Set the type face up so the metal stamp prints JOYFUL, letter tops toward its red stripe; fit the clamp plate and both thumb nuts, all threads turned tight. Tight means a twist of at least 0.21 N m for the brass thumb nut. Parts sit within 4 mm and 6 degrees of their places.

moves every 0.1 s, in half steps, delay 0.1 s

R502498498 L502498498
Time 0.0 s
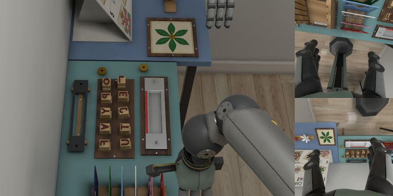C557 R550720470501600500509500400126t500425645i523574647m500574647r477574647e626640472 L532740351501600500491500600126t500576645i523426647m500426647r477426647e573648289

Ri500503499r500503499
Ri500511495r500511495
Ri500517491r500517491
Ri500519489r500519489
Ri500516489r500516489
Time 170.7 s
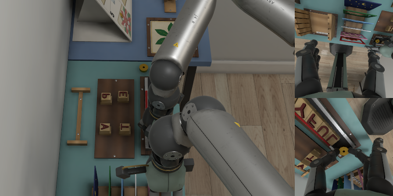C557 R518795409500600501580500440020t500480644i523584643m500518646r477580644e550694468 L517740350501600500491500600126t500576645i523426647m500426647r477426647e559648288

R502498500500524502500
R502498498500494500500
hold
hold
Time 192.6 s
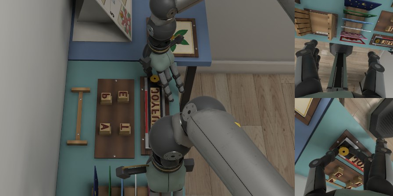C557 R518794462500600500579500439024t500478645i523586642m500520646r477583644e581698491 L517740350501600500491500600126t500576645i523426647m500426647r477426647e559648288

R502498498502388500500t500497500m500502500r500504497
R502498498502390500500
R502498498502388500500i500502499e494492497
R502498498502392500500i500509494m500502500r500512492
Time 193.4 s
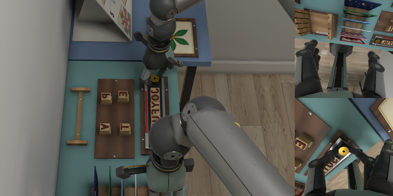C557 R518795462500600500567500575026t500477645i523601631m500520647r477596635e580697491 L517740350501600500491500600126t500576645i523426647m500426647r477426647e559648288

R502496498500582500500t500504499i500501499m500492497r500504496
R502498498500606500500t500511496i500498502m500481492r500500499e494496497
R502498498500608502500t500515494i500494505m500476489r500497503
R500496498498610502500t500514495i500492506m500479491r500495504
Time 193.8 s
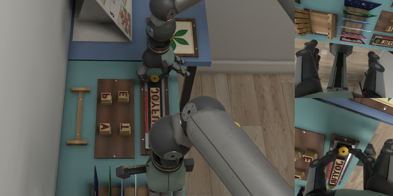C557 R518795462500600500597500526021t500479644i523600632m500518646r477596635e580697490 L517740350501600500491500600126t500576645i523426647m500426647r477426647e559648288

R502496498498612500500i500492506r500495503
R502496498498610500500i500493505m500479492r500495503
R502496498500606500500t500510497m500484495r500498501
R502496498500578500500t500503499i500501499m500495498r500502499
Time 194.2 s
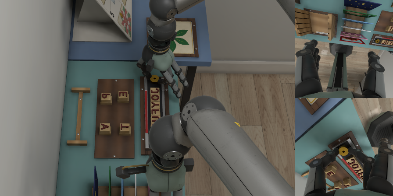C557 R518795462500600500584500445021t500479644i523591639m500518646r477590639e581699491 L517740350501600500491500600126t500576645i523426647m500426647r477426647e559648288

R502496498500540500500t500499500i500504497m500500499r500502499e494494497
R502496498500478500500r500502499
R502496498500420500500t500499500m500500499r500501499
R502498498502394500500t500499500m500501500r500501499
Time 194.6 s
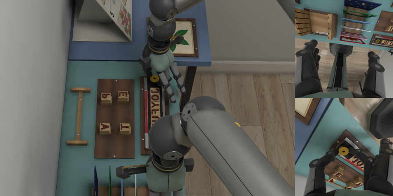C557 R518795462500600500579500438024t500478645i523593637m500519646r477593637e580698491 L517740350501600500491500600126t500576645i523426647m500426647r477426647e559648288

R502498498502388500500t500498500m500502500
R502498498502388500500e494494497
R502498498502390500500
R500496498500392500500i500504497m500501500r500507494
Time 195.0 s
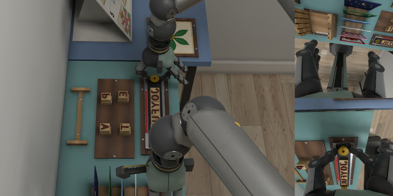C557 R518795462500600500598500517028t500476645i523594636m500521646r477590639e580698491 L517740350501600500491500600126t500576645i523426647m500426647r477426647e559648288

R502498498500396500500t500501500i500509493m500500501r500513490
R502498498502422500500t500504500m500497501e498492500
R504498499502460500500
R502496498500522500500m500496499
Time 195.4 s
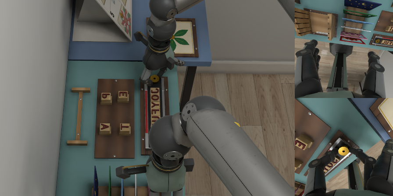C557 R518795462500600500567500574026t500477645i523601630m500520647r477599632e580697490 L517740350501600500491500600126t500576645i523426647m500426647r477426647e558648288

R502498498498580500500t500509497i500498501m500486495r500500499
R502498498498606500500t500514494i500495505m500478490r500496503
R502498498500610500500i500494505m500479491r500493505
R502496498500610500500t500514495i500494505m500480492r500494504e498498500
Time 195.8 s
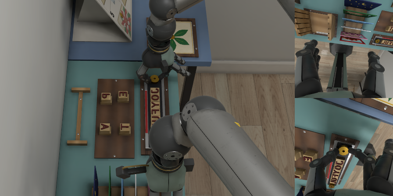C557 R518795462500600500597500526021t500479644i523599632m500518646r477595635e580698491 L517740350501600500491500600126t500576645i523426647m500426647r477426647e559648288

R502496498500612502500i500494505r500497502
R502496498500612502500i500493505m500480492
R502496498498606500500t500511496i500496503m500484494r500502499
R502496500498578500500t500504499i500501499m500495498r500502499
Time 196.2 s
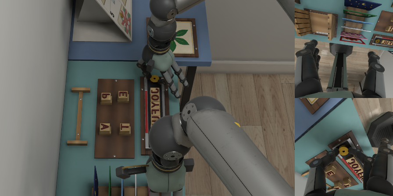C557 R518795462499600500584501445021t500479644i523591638m500518646r477587641e581699491 L517740350501600500491500600126t500576645i523426647m500426647r477426647e559648288

R502496498500542500500t500499500i500504497m500501500
R502496498502478500500i500504497e494490497
R504498499502420500500t500499500
R502496498500394500500t500499500m500500499
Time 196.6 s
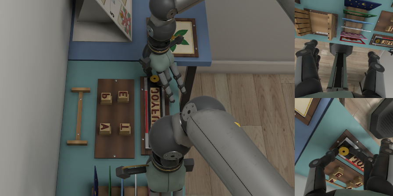C557 R518795462500600500579500439024t500478644i523594636m500520646r477589640e580698491 L517740350501600500491500600126t500576645i523426647m500426647r477426647e559648288

R502498498500390500500t500498500m500501500
R500498498502390500500m500501500
R502498498502388500500t500499499
R502498498502388500500i500503498m500502500r500504497e494492497
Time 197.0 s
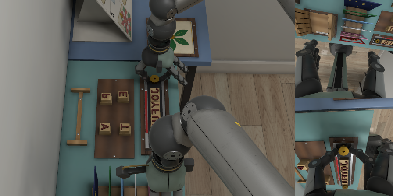C557 R518795462500600500598500517027t500476645i523595636m500521646r477589640e581698491 L517740350501600500491500600126t500576645i523426647m500426647r477426647e559648288

R502498498502396500500t500501501i500508493m500500501r500514489
R502496498502422500500t500503501i500507494m500497501
R502498498500452500500r500509492
R502498498500478500500t500501500m500498499
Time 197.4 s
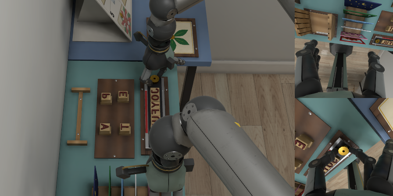C557 R518795462500600500566500575026t500477645i523601630m500520647r477601631e580697490 L517740350501600500491500600126t500576645i523426647m500426647r477426647e559648288

Rt500505499i500499501m500491497r500499500
Rt500510497i500495504m500484494r500494505
Rt500513495i500494505m500481492
R502496498500508500500t500511496i500494505m500484494r500494505
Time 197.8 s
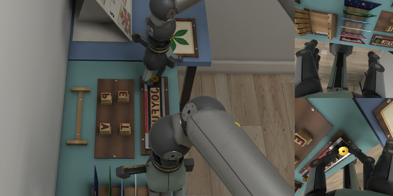C557 R518795462500600500562500579021t500479645i523599632m500518646r477599632e580697490 L517740350501600500491500600126t500576645i523426647m500426647r477426647e559648288

R502496498500546500500i500494505r500494505
R502496498500588502500t500510497i500494505m500486495r500493505
R502496498500604502500t500509497i500493505r500493504e500498500
R502496498498610500500r500493504
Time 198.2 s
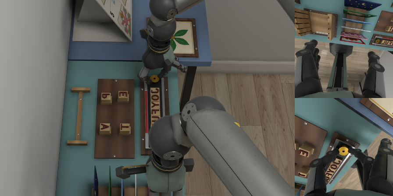C557 R518795462499600500589500545021t500479645i523593637m500517646r477591638e581698491 L517740350501600500491500600126t500576645i523426647m500426647r477426647e559648288

R500496498498610500500m500487496r500493504
R502496498500610500500i500498501r500493504
R502496498500610500500i500497501m500487496r500493504
R502496498498606502500t500506498i500498501m500490497r500497502e498498498
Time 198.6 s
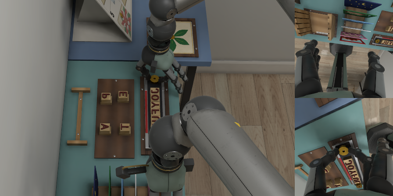C557 R518795462500600500593500464021t500479645i523588640m500518647r477583643e580698491 L517740350501600500491500600126t500576645i523426647m500426647r477426647e559648288

R502498498498580502500t500502499i500501500m500497499r500502499
R502498498500540500500t500499500m500501500r500504498
R502498498502476500500i500501499
R502496498502420500500t500499500m500501500
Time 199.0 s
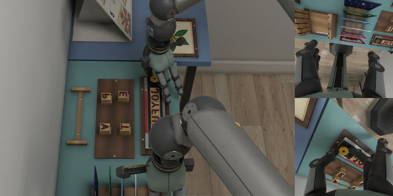C557 R518795462500600500568500427024t500478645i523589640m500519647r477583643e581698491 L517740350501600500491500600126t500576645i523426647m500426647r477426647e559648288

R502496498500394500500t500499500i500501499r500501499
R502498498500390500500t500497500i500505497m500503500
R502498498502390500500t500497500i500505497e494494497
R502498498502390500500t500498500r500503498
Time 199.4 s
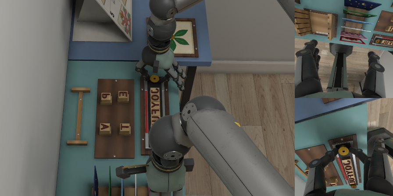C557 R518795462500600499600500496028t500476645i523587641m500521647r477584642e581699491 L517740350501600500491500600126t500576645i523426647m500426647r477426647e559648288

R500496498502388500500t500499500i500508494m500502500r500509494
R502498498502396500500t500502500i500514489m500497500r500518488
R502498498502422500500t500505500m500495500e494492497
R502498498500460500500
